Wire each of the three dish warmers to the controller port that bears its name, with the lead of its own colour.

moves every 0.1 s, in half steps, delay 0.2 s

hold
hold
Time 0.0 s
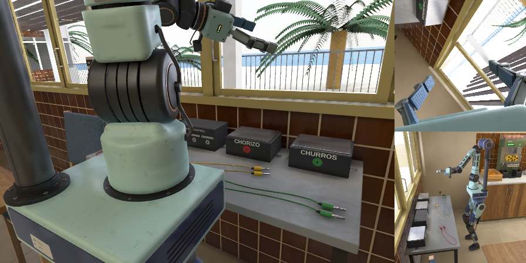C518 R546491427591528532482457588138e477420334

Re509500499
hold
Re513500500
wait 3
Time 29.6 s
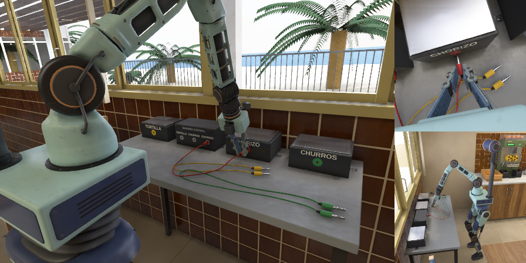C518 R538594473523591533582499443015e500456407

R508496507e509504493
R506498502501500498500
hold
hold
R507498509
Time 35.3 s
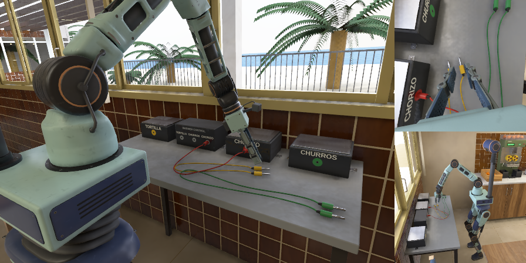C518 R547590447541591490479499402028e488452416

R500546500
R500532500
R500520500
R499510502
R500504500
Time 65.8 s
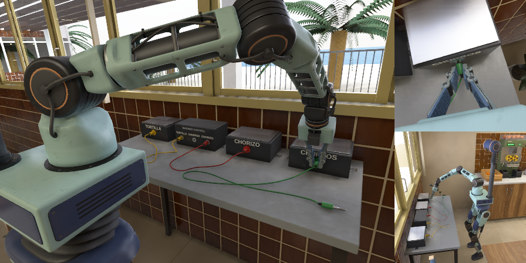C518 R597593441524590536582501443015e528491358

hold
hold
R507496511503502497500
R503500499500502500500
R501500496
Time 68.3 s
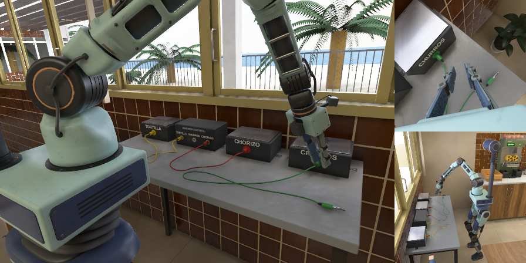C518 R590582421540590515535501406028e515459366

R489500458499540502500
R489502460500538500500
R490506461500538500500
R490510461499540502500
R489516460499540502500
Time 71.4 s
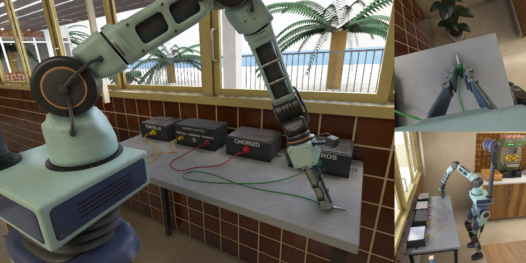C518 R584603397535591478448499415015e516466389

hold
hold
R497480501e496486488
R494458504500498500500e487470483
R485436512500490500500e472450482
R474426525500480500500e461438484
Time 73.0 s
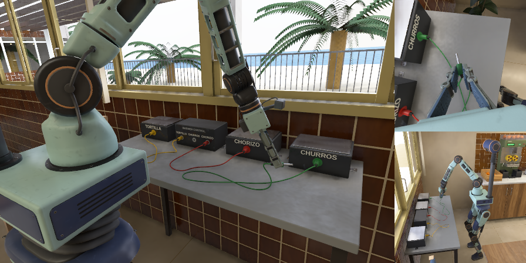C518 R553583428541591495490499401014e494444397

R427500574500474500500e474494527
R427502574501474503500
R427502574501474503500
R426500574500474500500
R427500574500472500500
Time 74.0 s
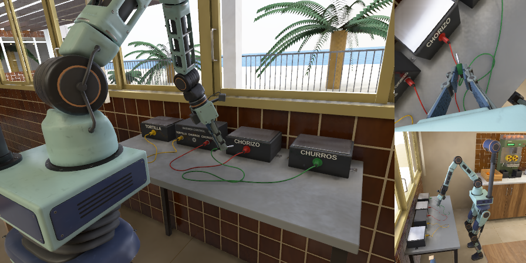C518 R515583465539591515536500407014e482443411

R428502572502474501500
R430506573502474501500
R433516576500472500500
R435526577500472500500
R443534578502474501500
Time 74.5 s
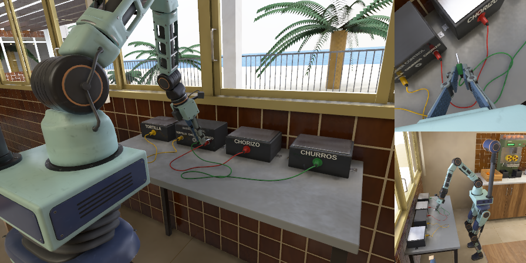C518 R495583485534591523558500418014e478447419

R459534570502474501500e503546539
R471530558502472501500e509540529
R483524543502474501500e510530518
R491516526502480501500
R500510513502486501500
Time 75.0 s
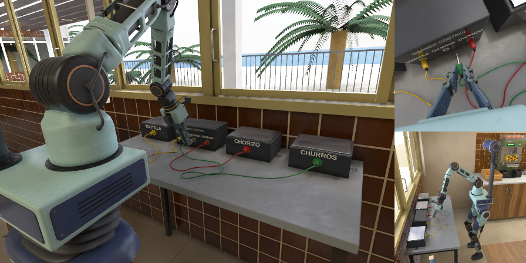C518 R481592505526591531578499438014e477459431

hold
R502500501500498500500
hold
hold
R504500506
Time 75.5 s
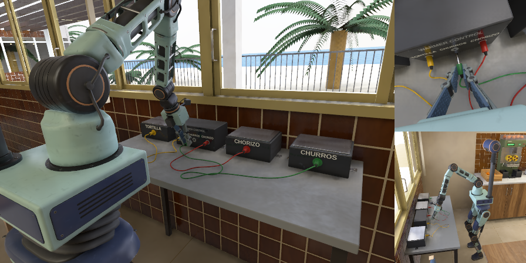C518 R481594508523591534583500445014e478461432

R508498513500502500500
R508498513
R507500511
R507500511
R507498511
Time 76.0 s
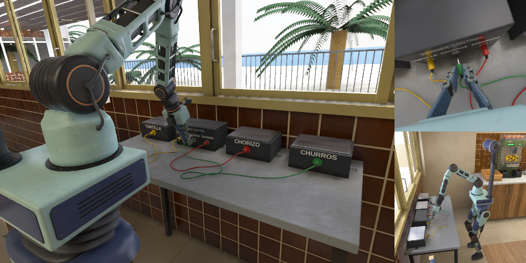C518 R482594510523591534583500444014e479462432

R508498507
hold
hold
R503498499
R504498501
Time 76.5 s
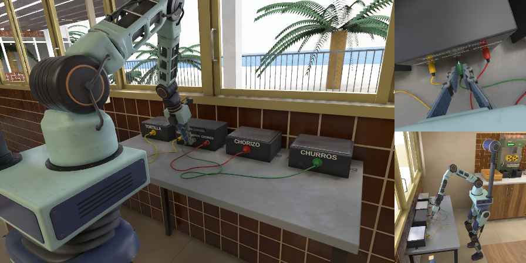C518 R483594512522591534583500444014e480463432

R507500509501502498500
R513500517
R517500523503502497500
R522498529
R522496527505500498500
R524496528506500496500
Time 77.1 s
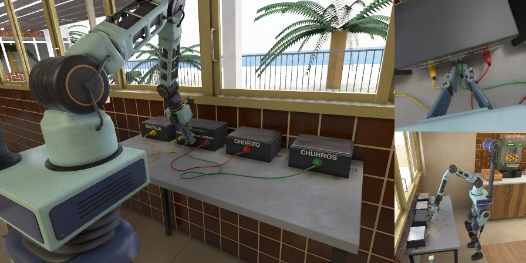C518 R485594515523591534583500444014e480465433

R521494524
R521494524
hold
hold
R509498510503500499500
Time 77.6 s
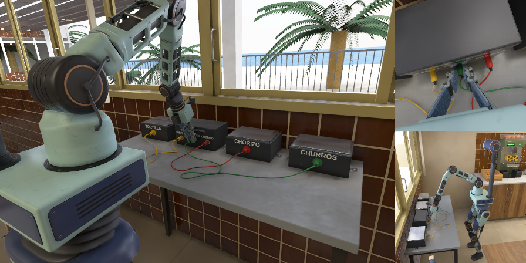C518 R486594517523591534583500444015e481467434

R500500500500500500500
R499500497
R499500497500502500500
hold
hold
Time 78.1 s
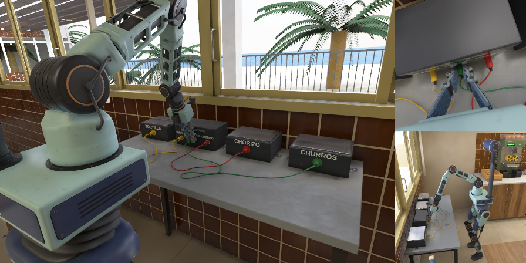C518 R486594517523591534583500444015e481466434

R499500497498500499513
hold
hold
hold
hold
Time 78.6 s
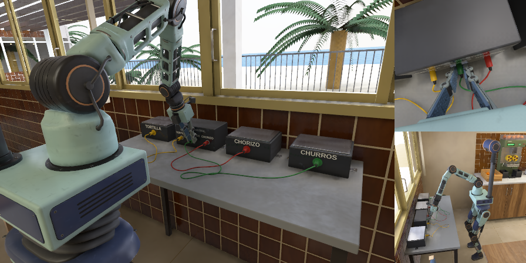C518 R486594516523591533583499444027e481466434

hold
R500492500e509498493
R499476497
R493454489
R486434478
R474426465
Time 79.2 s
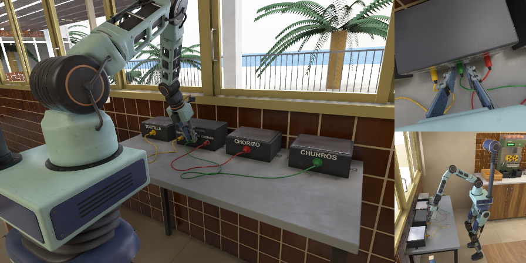C518 R486592516523591533583499444028e482465432

R467428450499500502500
R461438442
R458452439e474444453
R460470444e477456462
R466486452e480468474
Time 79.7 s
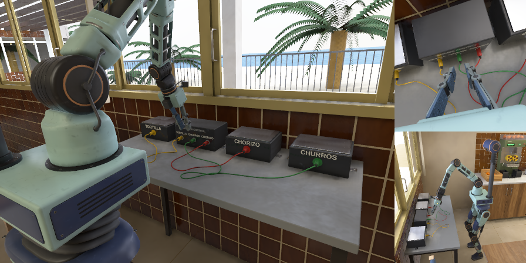C518 R479573505523591534583500444028e477448421

R476496464e484480484
R485500478e490490492
R493500489e495496496
Re498500499
hold
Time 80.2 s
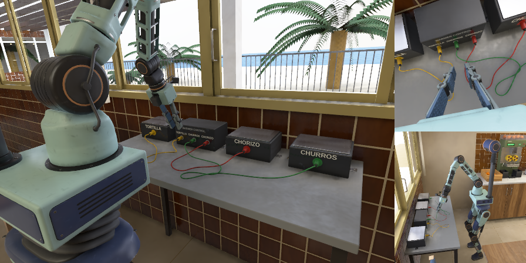C518 R471569494523591534583500444028e471439414

hold
hold
hold
hold
hold
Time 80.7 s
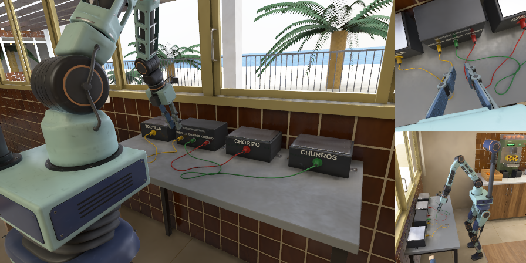C518 R471569494523591533583500444028e471440414

hold
hold
hold
hold
hold
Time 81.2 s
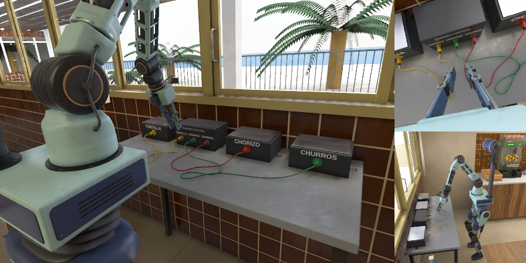C518 R471569494523591533583500444028e471440414

done
